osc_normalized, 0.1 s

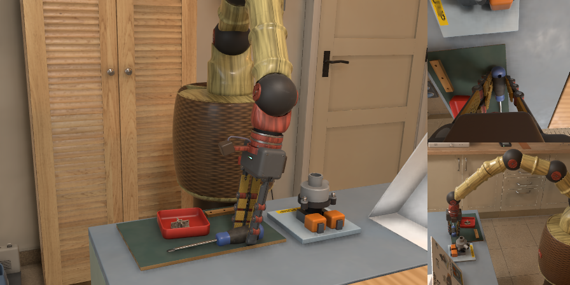R 717 -214 33, 0 -17 -99, 100 4 -1, 32. Base. Camera 1520 -568 445, -91 32 -26, 32 95 2

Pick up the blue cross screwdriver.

[0.005, 0.001, 0.066, 0.009, -0.009, 0.000, 0.59, 0.000, 0.000, 0.000]
